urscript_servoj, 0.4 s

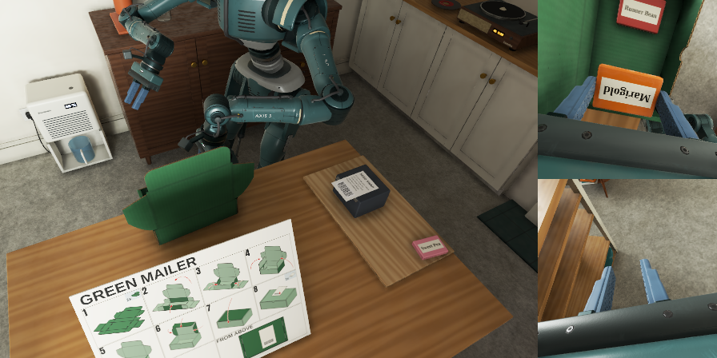R joints 53 38 -73 124 19 -89 76, 481 -116 956, 71 0 -71, 0 -100 0, 34. L joints 61 56 -63 99 70 -83 21, 508 291 942, 21 -6 -98, -30 -95 0, 79. Torso joints 436. Base. Camera 913 869 1688, -51 -44 -74, -68 73 4
servoj([0.9333, 0.6602, -1.2731, 2.1564, 0.3237, -1.5561, 1.3212]) # right
rq_move(175) # right
servoj([1.0613, 0.9747, -1.0997, 1.7276, 1.2201, -1.4503, 0.3716]) # left
rq_move(72) # left
set_torso([0.436])
set_base([0.000, 0.000, 0.0000])

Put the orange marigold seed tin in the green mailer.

servoj([0.9333, 0.6608, -1.2730, 2.1573, 0.3236, -1.5564, 1.3214]) # right
servoj([0.9709, 0.9463, -1.1510, 1.6527, 1.1510, -1.3148, 0.3507]) # left
rq_move(87) # left
set_base([0.000, 0.000, 0.0001])
